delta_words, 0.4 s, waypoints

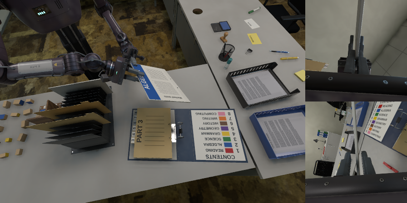R -84 538 402, 92 38 -11, -39 81 -43, 22. L -124 574 503, 32 -31 -89, 39 -82 43, 4. Base. Camera 1616, -5 89 46, 100 5 0

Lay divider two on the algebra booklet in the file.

R left 28 up 15 near 5 L right 15 down 11 away 1 cw 1 tipright 1 close 4 B500500500
